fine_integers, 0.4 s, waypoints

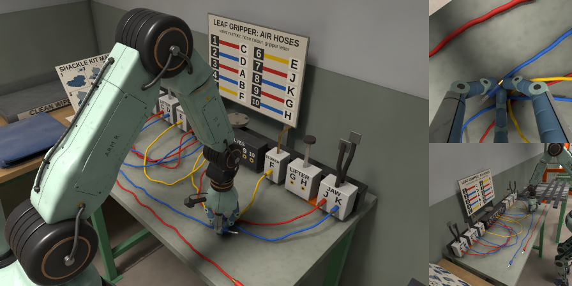R 388 -4 15, -2 0 -100, 82 57 -2, 10, tips 0 -15 145, 11 6 143, -9 7 143. Base. Camera -113 -495 752, 59 60 -54, 72 -70 0
38754,-382,1502,-14478,-27651,227,1015,0,-1534,14456,1068,619,14273,-916,701,14316,0,0,0

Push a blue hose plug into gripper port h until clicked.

38937,-396,1190,-14236,-27134,1540,0,0,16,13683,-715,-434,13244,709,-449,13206,-8,-9,-1
